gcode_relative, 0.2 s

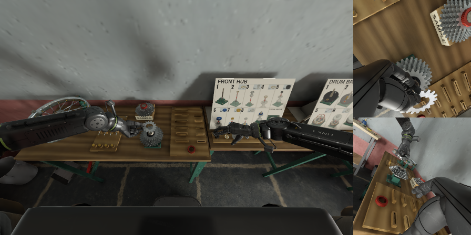R 392 -223 978, 0 42 -91, 34 85 40, 81, tips 13 -11 103, 20 89 104, 5 90 105, -8 34 56, -18 33 50. L 444 161 1005, 29 -91 -31, -2 -33 94, 0, tips 12 -34 104, 20 -44 105, 5 -44 105, -8 -36 47, -18 -35 43. Base. Head 0 52. Camera 128 0 1476, 62 0 -79, 0 -100 0

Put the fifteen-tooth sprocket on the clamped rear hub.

T1 G91 G1 X-0.2 Y0.4 Z0.2
